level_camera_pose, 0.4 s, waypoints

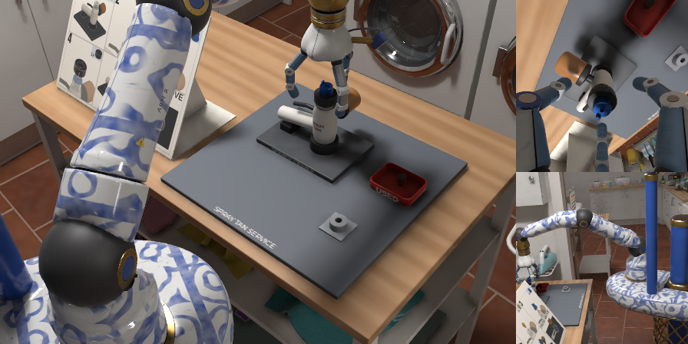R 92 694 964, -1 100 -1, -63 -1 -78, 99, tips 0 -58 146, 50 29 147, -50 29 147. Base. Camera 1699, -3 68 73, 100 5 0
R523673491499600499437499422099t500500500i500500500m500500500 B500500500

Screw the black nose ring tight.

R523667491501600501439501421100
